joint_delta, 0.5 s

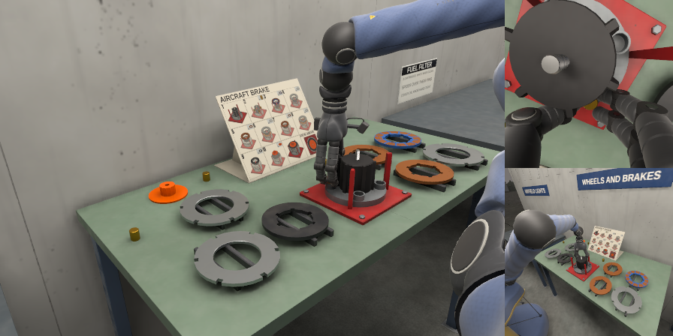R joints 22 132 -25 123 -69 33 30, 395 -671 61, 0 0 -100, 14 99 0, 16, tips 0 -21 177, 15 18 179, -15 16 178. Torso joints 304. Base. Camera 236 286 513, 34 -85 -41, -93 -35 -4

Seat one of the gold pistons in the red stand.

R499516515489489526488514t500493499i500506499m500508500 B500500500
